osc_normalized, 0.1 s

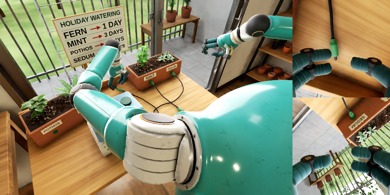R 520 -179 222, 63 24 -74, 18 88 44, 26, tips 0 -22 130, 12 22 131, -12 21 131. L 614 271 49, 6 3 -100, -66 75 -2, 26, tips 0 22 130, 12 -21 131, -12 -21 130. Base. Camera -88 285 616, 70 -17 -70, -26 -97 -2

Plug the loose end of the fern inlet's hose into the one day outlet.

[0.000, 0.000, 0.000, 0.000, 0.000, 0.000, 0.58, 0.000, 0.000, 0.000, 0.000, 0.000, 0.000, 0.000, 0.000, 0.000, 0.001, 0.000, -0.003, 0.003, 0.001, 0.004, 0.58, 0.000, 0.000, 0.000, 0.000, 0.000, 0.000, 0.000, 0.000, 0.000, 0.000, 0.000, 0.000]
